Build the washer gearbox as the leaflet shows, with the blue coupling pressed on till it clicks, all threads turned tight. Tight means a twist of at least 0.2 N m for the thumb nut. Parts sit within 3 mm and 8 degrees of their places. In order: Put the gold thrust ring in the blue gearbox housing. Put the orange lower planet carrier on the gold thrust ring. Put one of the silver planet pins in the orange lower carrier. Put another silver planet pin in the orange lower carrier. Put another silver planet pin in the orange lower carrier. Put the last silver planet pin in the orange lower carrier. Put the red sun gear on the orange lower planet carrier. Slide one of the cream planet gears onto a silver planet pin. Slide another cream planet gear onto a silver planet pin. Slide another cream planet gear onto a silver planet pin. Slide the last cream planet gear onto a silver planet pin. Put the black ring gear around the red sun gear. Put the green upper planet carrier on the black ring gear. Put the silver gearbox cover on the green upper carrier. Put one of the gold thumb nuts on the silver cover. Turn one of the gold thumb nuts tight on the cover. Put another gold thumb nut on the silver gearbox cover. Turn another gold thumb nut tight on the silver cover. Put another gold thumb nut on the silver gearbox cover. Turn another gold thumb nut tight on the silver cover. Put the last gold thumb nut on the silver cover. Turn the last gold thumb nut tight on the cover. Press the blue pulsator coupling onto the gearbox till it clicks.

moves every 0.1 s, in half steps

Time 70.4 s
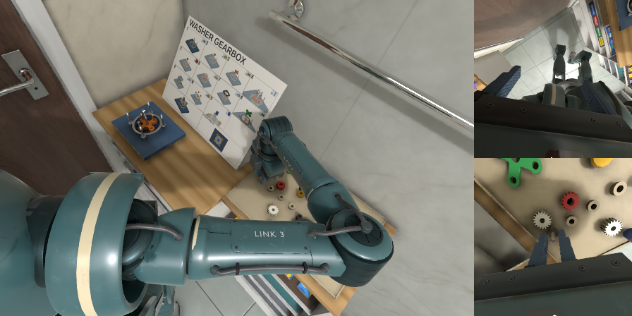C555 R532666346501600500538500408017e549591275 L353561321499600500600501501110e297542286

hold
hold
hold
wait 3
R500490500
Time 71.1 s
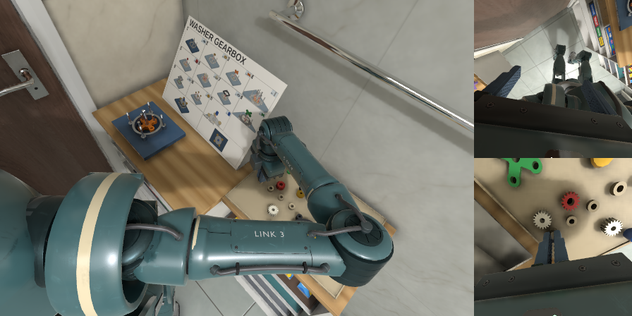C555 R532666346501600500538500408006e549591275 L353561321499600500600501501110e297542286

R500476500
R498456500
R496442500
R482436504500502500500
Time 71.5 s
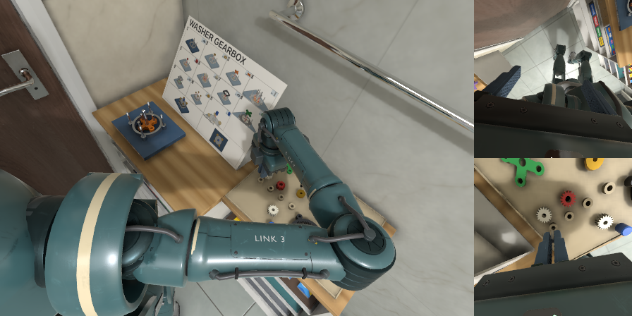C555 R531657346501600501538500408006e549591274 L353561321499600500600501501110e297542286

R463442508500506500500
R431456517500510500500
R408474524498514500500
R396484529498516500500
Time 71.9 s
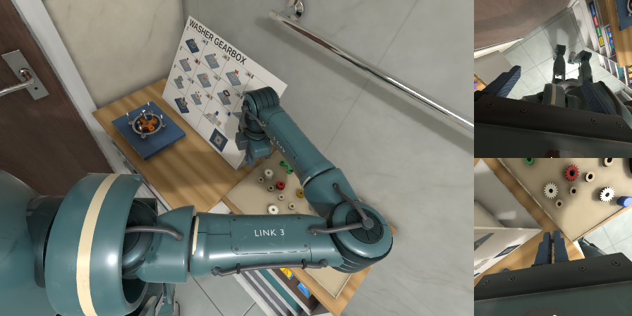C555 R518648349501600500531500405006e549590281 L353561321499600500600501501110e297542286

R395484535500518502500
R396482541500518502500
R396480545500518502500e470478602
R399480551500518500500e464474602
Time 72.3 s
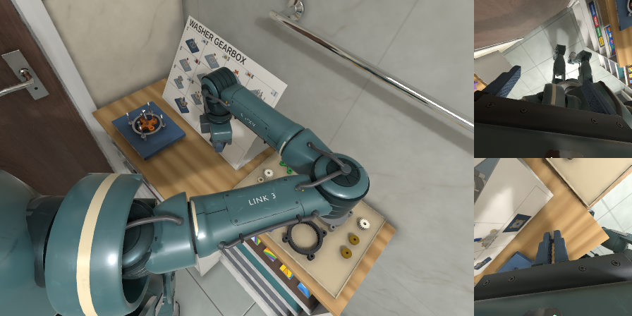C555 R499645356501600500521500402006e545586301 L353561321499600500600501501110e297541286

R403478554502518500500e452474601
R405480554500518502500
R405480556500518502500
R404482558500518502500
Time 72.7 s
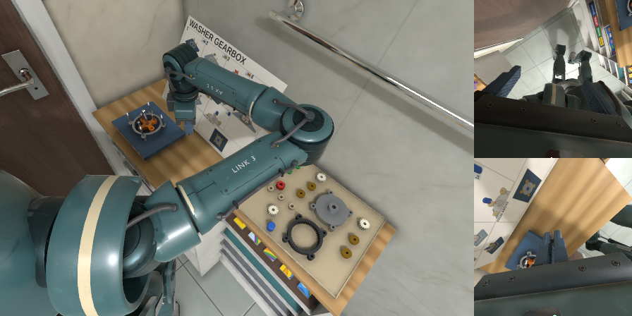C555 R476640369501600500506500400006e533582322 L353561321499600500600501501110e297542286

R404486558500518500500
R405490558502518500500
R405494556502518502500
R413504553500516502500
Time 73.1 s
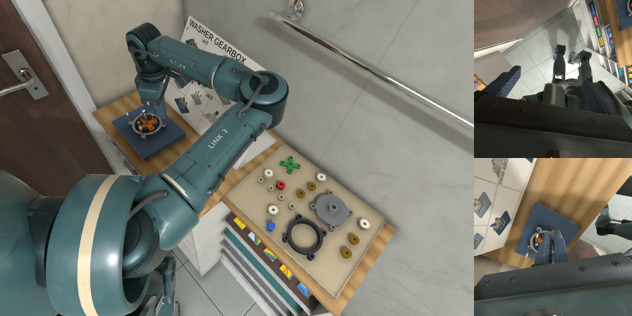C555 R455638381501600500492500400006e516580338 L353561321499600500600501501110e297542286

R424518546500512500500
R453542529502508500500e453514529
R481560512e481518512
R498570504
